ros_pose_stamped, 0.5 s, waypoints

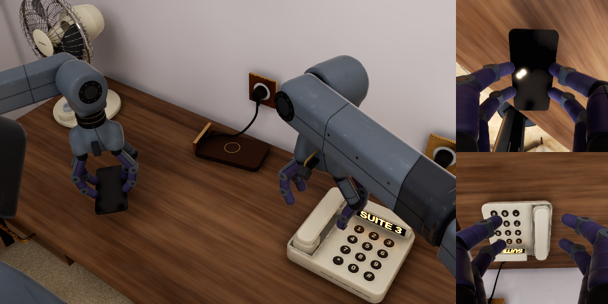R 640 -24 192, 0 0 -100, 0 100 0, 89, tips 22 -54 176, 22 54 176, -22 55 176, -22 -54 176. L 503 442 105, 0 0 -100, 73 -68 0, 51, tips 22 34 175, 22 -36 176, -22 -36 176, -22 38 176. Camera 28 -284 874, 60 47 -65, 59 -81 -4
right_pose: {position: {x: 0.6395, y: -0.0238, z: 0.1925}, orientation: {x: -0.001, y: -1.000, z: -0.001, w: 0.000}}
right_gripper: {position: 0.0892}
right_thumb: {thumb_x: 0.0221, thumb_y: -0.0542, thumb_z: 0.1757}
right_index: {index_x: 0.0221, index_y: 0.0542, index_z: 0.1757}
right_middle: {middle_x: -0.0221, middle_y: 0.0545, middle_z: 0.1757}
right_ring: {ring_x: -0.0221, ring_y: -0.0545, ring_z: 0.1757}
left_pose: {position: {x: 0.5033, y: 0.4424, z: 0.1049}, orientation: {x: 0.916, y: 0.400, z: -0.001, w: 0.001}}
left_gripper: {position: 0.0510}
left_thumb: {thumb_x: 0.0221, thumb_y: 0.0342, thumb_z: 0.1751}
left_index: {index_x: 0.0221, index_y: -0.0360, index_z: 0.1755}
left_middle: {middle_x: -0.0221, middle_y: -0.0360, middle_z: 0.1757}
left_ring: {ring_x: -0.0221, ring_y: 0.0376, ring_z: 0.1757}

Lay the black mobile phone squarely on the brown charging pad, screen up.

right_pose: {position: {x: 0.6398, y: -0.0239, z: 0.1925}, orientation: {x: -0.001, y: -1.000, z: -0.002, w: 0.000}}
right_gripper: {position: 0.0895}
right_thumb: {thumb_x: 0.0221, thumb_y: -0.0545, thumb_z: 0.1757}
right_index: {index_x: 0.0221, index_y: 0.0545, index_z: 0.1756}
right_middle: {middle_x: -0.0221, middle_y: 0.0549, middle_z: 0.1756}
right_ring: {ring_x: -0.0221, ring_y: -0.0548, ring_z: 0.1757}
left_pose: {position: {x: 0.5329, y: 0.4167, z: 0.0940}, orientation: {x: 0.900, y: 0.437, z: -0.001, w: 0.000}}
left_gripper: {position: 0.0364}
left_thumb: {thumb_x: 0.0221, thumb_y: 0.0043, thumb_z: 0.1632}
left_index: {index_x: 0.0221, index_y: 0.0091, index_z: 0.1565}
left_middle: {middle_x: -0.0221, middle_y: 0.0090, middle_z: 0.1566}
left_ring: {ring_x: -0.0221, ring_y: -0.0093, ring_z: 0.1558}
